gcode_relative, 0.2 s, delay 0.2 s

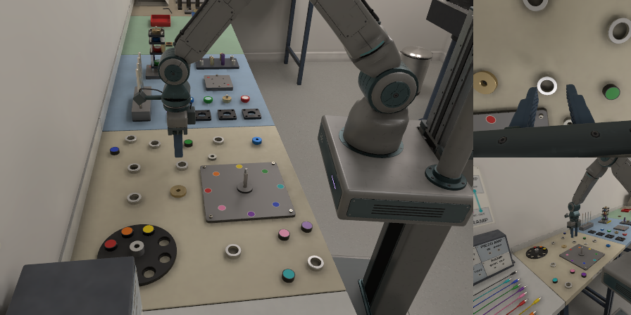R 563 35 908, 0 1 -100, 17 -98 -1, 37. Base. Camera 414 880 1490, 0 -81 -58, -100 -3 5

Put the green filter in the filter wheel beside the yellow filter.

G91 G1 X-3.9 Y-32.9 Z-6.2
